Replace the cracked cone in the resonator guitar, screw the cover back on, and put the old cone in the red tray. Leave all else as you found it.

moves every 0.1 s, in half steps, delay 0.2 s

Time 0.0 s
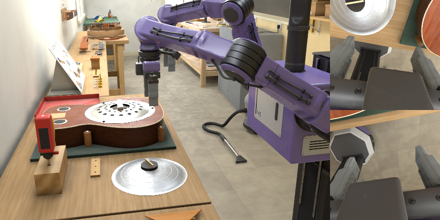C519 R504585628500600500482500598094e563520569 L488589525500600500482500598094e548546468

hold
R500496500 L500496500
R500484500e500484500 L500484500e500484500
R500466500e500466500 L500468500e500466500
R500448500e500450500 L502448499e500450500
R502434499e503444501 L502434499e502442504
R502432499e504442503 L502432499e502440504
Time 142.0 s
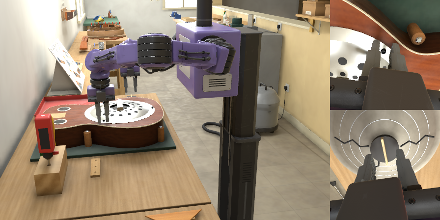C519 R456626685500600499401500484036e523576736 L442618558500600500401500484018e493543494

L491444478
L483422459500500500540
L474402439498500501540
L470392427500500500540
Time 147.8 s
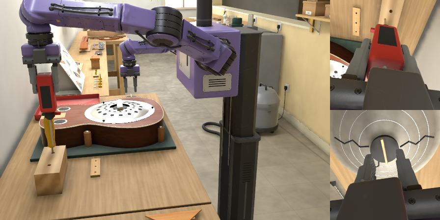C519 R456626685500600500401500484036e523576736 L417569494499600499401499484046e500527495

L521494650
L519498651
L519498651
L520498652
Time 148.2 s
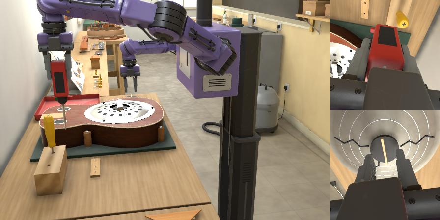C519 R456626685500600500401500484036e523576736 L421565516500600499401499484046e502523496

L520498652
L520500652
L521500650
L521500650
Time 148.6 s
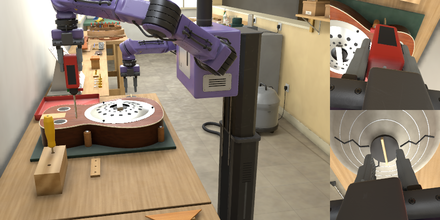C519 R456626685500600500401500484036e523576736 L424565543500600499401500484046e497521502

L521500650
L519498651
L519498651
L519498651
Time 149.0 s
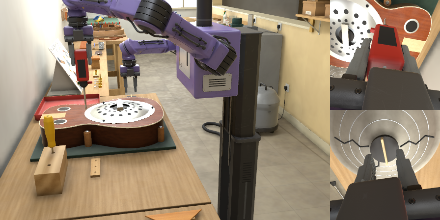C519 R456626685500600500401500484036e523576736 L427565564500600499401500484046e492520510

L519500651
L518498649
L519498646
L519500642
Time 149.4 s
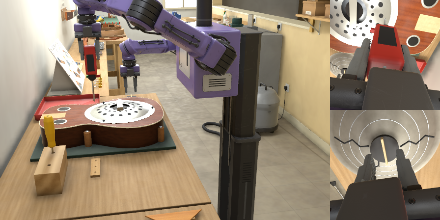C519 R456626685500600500401500484036e523576736 L430565591500600499401500484046e484519528

L516514620
L512528595
L506538558
L502538529
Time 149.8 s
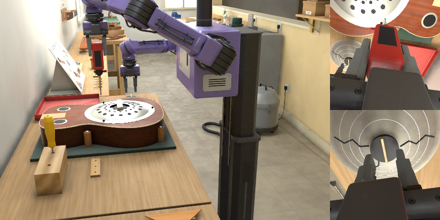C519 R456626686500600499401500484036e523576736 L432566610500600499401500484046e482520541

L500526509
hold
hold
hold
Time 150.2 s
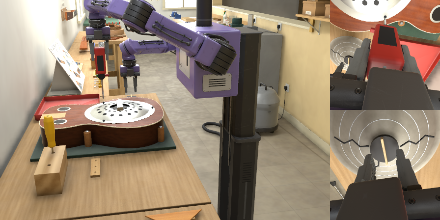C519 R456626685500600499401500484036e523576736 L433572616500600500401500484046e480523546

hold
hold
L501502497
L501508497
L503512496
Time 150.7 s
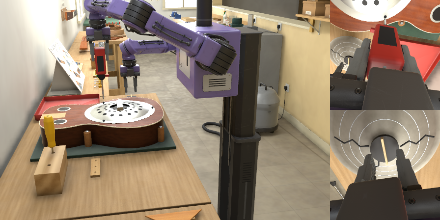C519 R456626685500600499401500484036e523576736 L433572616500600500401500484046e480523546

L502514499
L502516499
L502516499
L502516499
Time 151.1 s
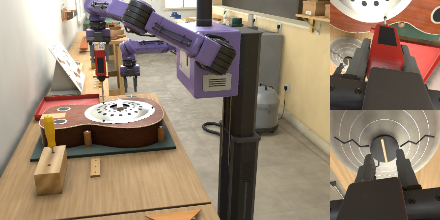C519 R456626685500600499401500484036e523576736 L433574615500600500401500484046e479524545

L502516499
L500518500
L500516500
hold
